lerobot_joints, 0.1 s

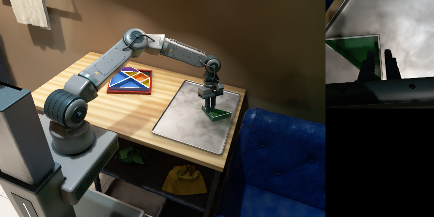R joints 8 70 -61 71 46 66 71, 528 -426 57, -17 -17 -97, -71 70 0, 16. Torso joints 507. Base. Camera -472 -555 834, 73 27 -63, 38 -92 4
{"j1.pos": 8.2, "j2.pos": 69.9, "j3.pos": -60.6, "j4.pos": 71.3, "j5.pos": 45.9, "j6.pos": 65.8, "j7.pos": 70.6, "grip.pos": 14, "t1.pos": 506.9, "forward.pos": 0.0, "left.pos": 0.0, "turn_left.pos": 0.0}

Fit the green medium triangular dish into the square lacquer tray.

{"j1.pos": 8.4, "j2.pos": 70.9, "j3.pos": -59.8, "j4.pos": 71.4, "j5.pos": 46.3, "j6.pos": 64.5, "j7.pos": 70.7, "grip.pos": 14, "t1.pos": 506.9, "forward.pos": 0.0, "left.pos": 0.0, "turn_left.pos": 0.0}
